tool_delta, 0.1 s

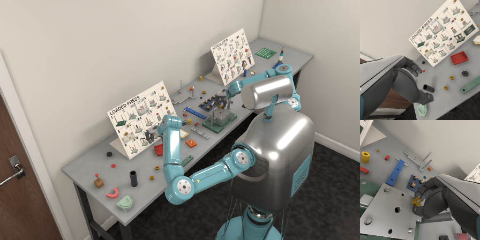R 258 1299 1680, 1 100 0, -54 0 84, 21, tips 12 30 123, 25 66 125, 6 66 125. L -107 1092 1122, 0 100 1, 76 0 -65, 63, tips 15 -7 125, 21 -85 125, 4 -86 125. Base. Camera 1388, 0 64 76, 100 0 0

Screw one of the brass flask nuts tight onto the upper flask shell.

R499500500499501466497t504502500i499498500m500499500 L500500500500500500501t500499500i500500500m500500500 B500500500
